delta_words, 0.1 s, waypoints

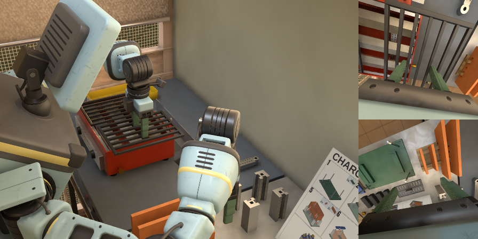R 88 701 777, 0 100 0, -37 0 93, 110. L -120 763 1180, 0 100 0, 45 0 -89, 60. Base. Camera 943, 0 53 85, 100 0 0

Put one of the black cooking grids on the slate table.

R right 0 L right 28 down 3 near 70 ccw 1 close 10 B501500500
